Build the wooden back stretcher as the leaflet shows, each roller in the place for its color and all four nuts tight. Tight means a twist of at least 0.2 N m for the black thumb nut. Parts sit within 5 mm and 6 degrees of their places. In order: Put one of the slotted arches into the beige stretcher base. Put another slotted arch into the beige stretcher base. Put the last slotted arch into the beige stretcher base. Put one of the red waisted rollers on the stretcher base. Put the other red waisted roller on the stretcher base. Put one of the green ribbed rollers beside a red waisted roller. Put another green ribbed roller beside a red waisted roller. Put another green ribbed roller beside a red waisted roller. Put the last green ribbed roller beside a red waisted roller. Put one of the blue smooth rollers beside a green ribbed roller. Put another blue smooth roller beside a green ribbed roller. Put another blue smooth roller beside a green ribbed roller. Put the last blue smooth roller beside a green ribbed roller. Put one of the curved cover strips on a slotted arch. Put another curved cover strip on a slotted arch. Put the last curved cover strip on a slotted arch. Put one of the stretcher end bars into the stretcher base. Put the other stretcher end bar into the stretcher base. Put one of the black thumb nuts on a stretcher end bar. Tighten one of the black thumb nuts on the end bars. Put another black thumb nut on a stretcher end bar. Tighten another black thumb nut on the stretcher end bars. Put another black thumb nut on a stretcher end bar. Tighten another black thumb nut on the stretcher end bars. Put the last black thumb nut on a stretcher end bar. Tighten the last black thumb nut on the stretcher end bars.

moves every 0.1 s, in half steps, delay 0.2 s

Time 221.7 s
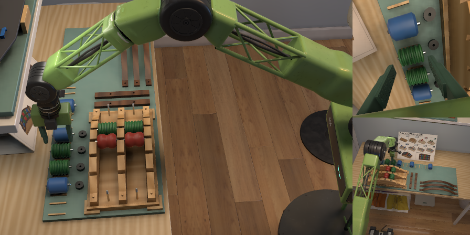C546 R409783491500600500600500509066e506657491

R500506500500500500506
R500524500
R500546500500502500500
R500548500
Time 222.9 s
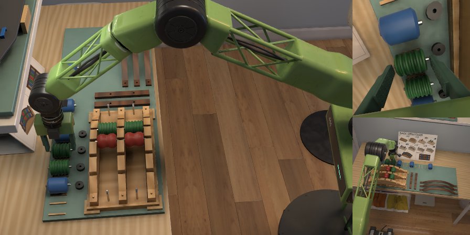C546 R409793491500600500600500508070e503662491

hold
hold
hold
hold
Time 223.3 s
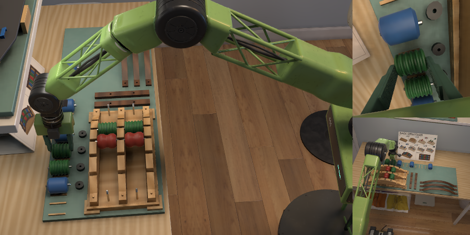C546 R409793491500600500600500508057e503662491

hold
R500476500
R502450499
R508426497503500501500
R515420494
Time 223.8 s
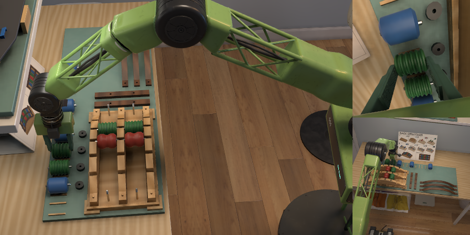C546 R409791491500600500600500508057e504661491

R531418486504500499500
R548426482504498499500
R562442474504498499500
R572458470504500499500
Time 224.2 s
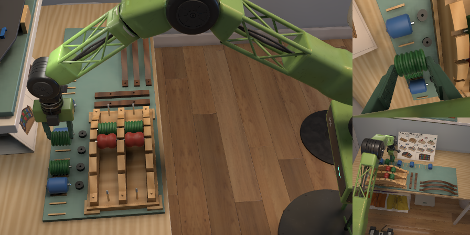C546 R413774490500600502600500508057e511649489

R578472466504500499500
R583482465504500499500
R586490466504500499500
R582500464504500499500
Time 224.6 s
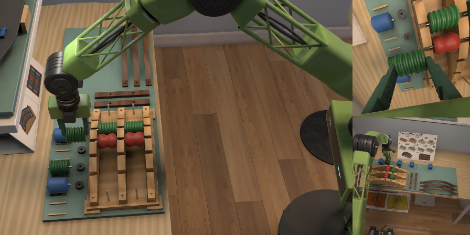C546 R428764483499600505600500509057e522633484

R567520471504500499500
R547542480
R524548489502498499500
R508540497
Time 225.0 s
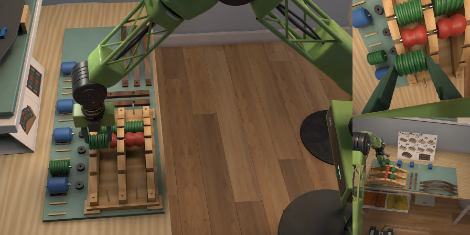C546 R446765476498600509600501509057e531623479

R501522502
hold
R500498500
hold
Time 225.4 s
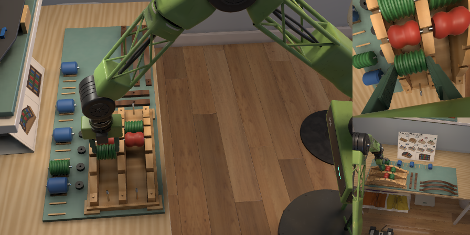C546 R449774474499600510599500510057e528626477

R500502500
R502506499500502500500
R501512497500504500500
R499514498
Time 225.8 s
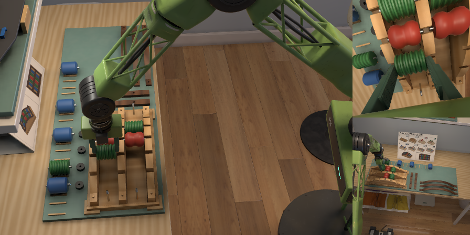C546 R449774474499600510600500510057e528627477

R500514500
R501516502
R500516500
R500510500
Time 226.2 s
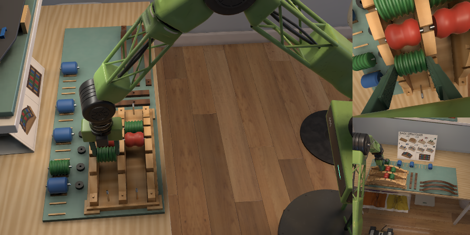C546 R449776474499600510600500508057e527628477

hold
R500500500500500500500
hold
R500500500500500500510
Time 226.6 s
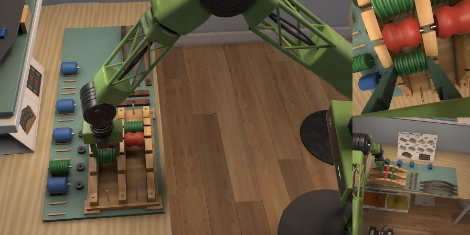C546 R449779474499600510600500508057e526629477

R500500500500500500509
hold
hold
hold
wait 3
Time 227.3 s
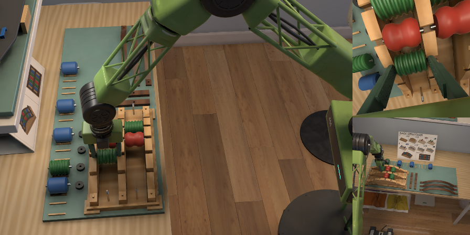C546 R449778474499600510600500508066e526629477

hold
R500478500
R494456499
R468452500497500499500
R435466501
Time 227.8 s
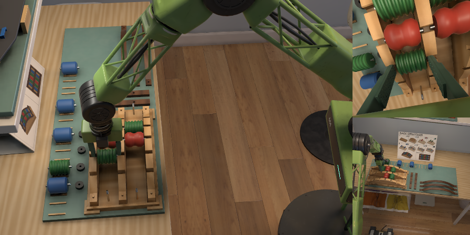C546 R448774474499600510600500508066e528627477

R415484502494500499500
R408496500493500500500
R406510501493500500500
R410520499494498502500
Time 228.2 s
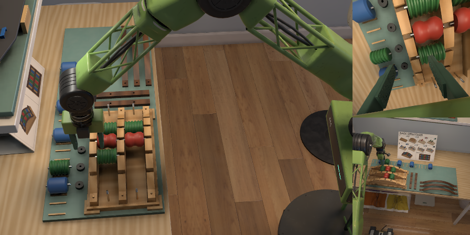C546 R434769474500600506600499508066e524631478

R417534499494498502500
R430546500496500501500
R454554500496500501500
R478550500
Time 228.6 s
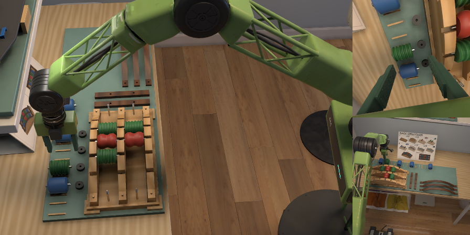C546 R415774474500600502600499509066e513646480

R494530502
hold
R500500500
hold
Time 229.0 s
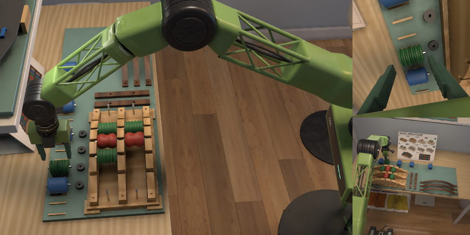C546 R410783474500600500600500509066e507656481

hold
hold
R502526499500500500506
R502550499
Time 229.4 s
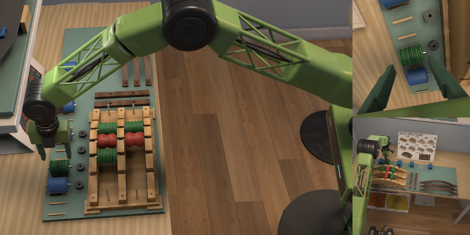C546 R410783474500600500600500509066e507656481

R499550498
R500530500
R500516500
hold
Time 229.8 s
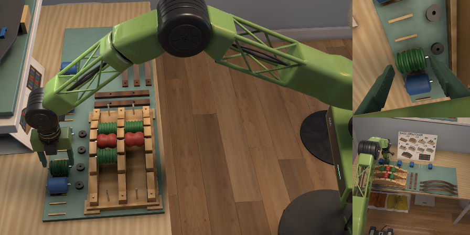C546 R410791474500600500600500509072e504660481

hold
hold
R500500500500500500475
hold
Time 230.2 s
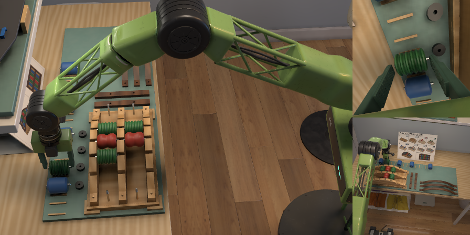C546 R410793474500600500600500509072e504662481

hold
hold
hold
hold
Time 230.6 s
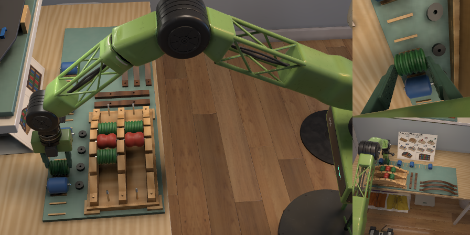C546 R410793474500600500600500509057e504662481

hold
hold
R500476500
R503450501
R510424500
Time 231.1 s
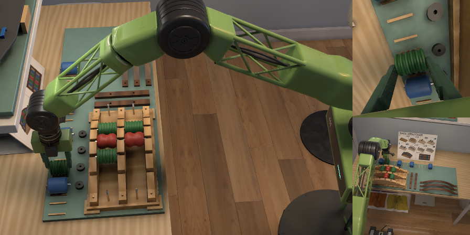C546 R410792474500600500600500509057e504660481

R521414503502500499500
R543414502504500499500
R562426502
R579442502504500499500
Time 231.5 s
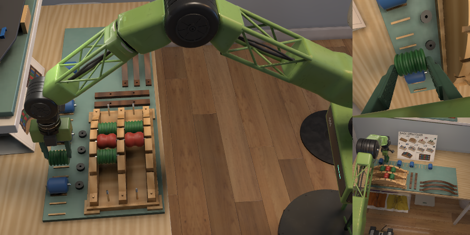C546 R413778474500600501600500509057e509651481

R590456504504500499500
R596468502504500499500
R597478504504500499500
R599486503504500499500
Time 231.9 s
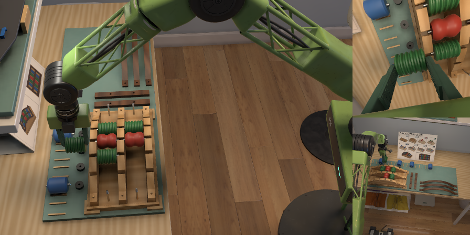C546 R432764475499600504600501509057e526629480

R600492502504500499500
R600498502504500499500
R596510502503500498500
R580532504503500498500
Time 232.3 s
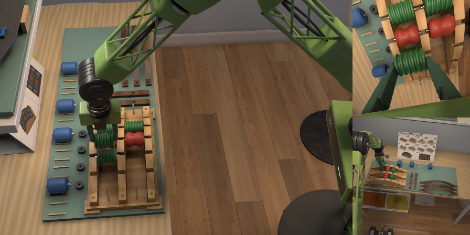C546 R451761475498600507600501509057e536618479

R557550502
R530552501502500499500
R508540502
R500522500
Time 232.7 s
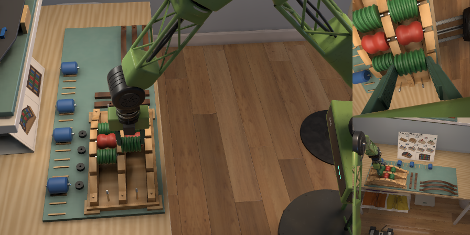C546 R470769476499600510600500509057e539615478

hold
hold
hold
R500506500
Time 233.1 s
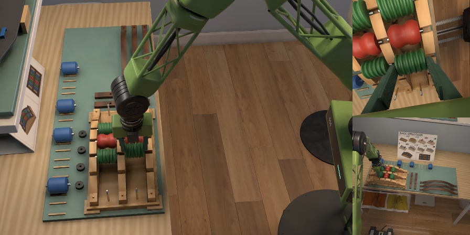C546 R470773476499599510600500509057e538616478

R502514499
R502516499
R500516500
R500516500
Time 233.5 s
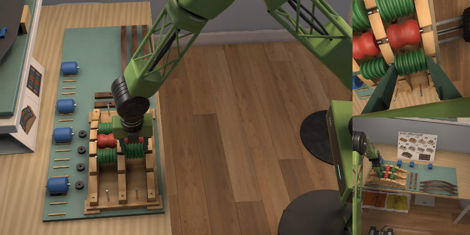C546 R470775476499599510600500509057e537617477

R499516498
hold
hold
R500502500500500500510
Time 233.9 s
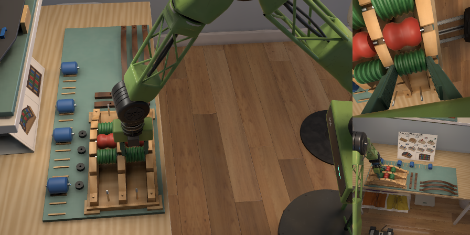C546 R470779476499599510600500509057e535619477

R500500500500500500509
hold
hold
hold
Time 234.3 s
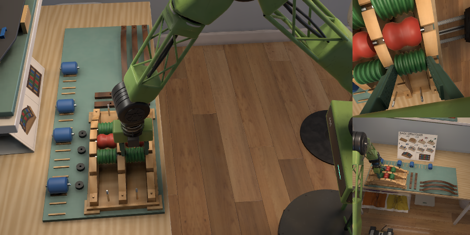C546 R470779476499599510600500509064e535619477

hold
R500478500
R497454502
R473444514
R446452527497500499500
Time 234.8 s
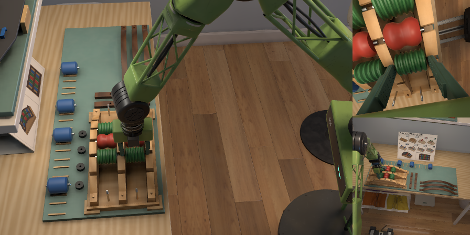C546 R470777476499599510600500509066e536618477

R427472538496500498500
R418490544497500499500
R413502542497500499500
R414502544496500501500
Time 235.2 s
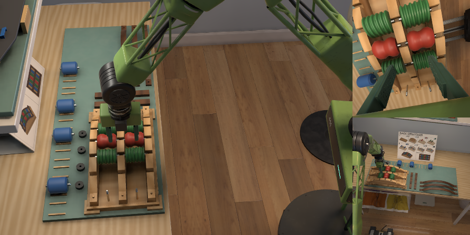C546 R460766481500600509600500509066e537617482

R414500544496500501500
R412502545496500501500
R412504545
R414506544497500502500
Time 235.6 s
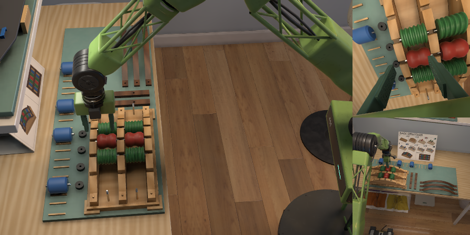C546 R438767492500600505600499509066e525630491

R414514541496500501500
R418524544
R427542538497500502500
R440554529497500502500
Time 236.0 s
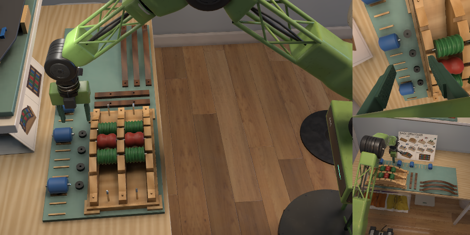C546 R421768501500600503600499509066e517640496

R460560520
R481554508498500501500
R494530502
hold
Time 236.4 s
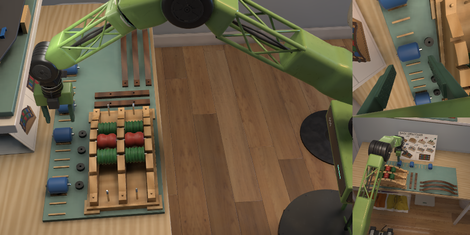C546 R408780508501600501600499509066e506658501

hold
hold
R500526500500500500506
R500548500
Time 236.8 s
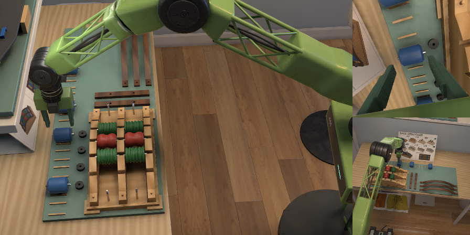C546 R407783508500600500600500509066e505659502

R500550500
R501534502
R500516500
hold
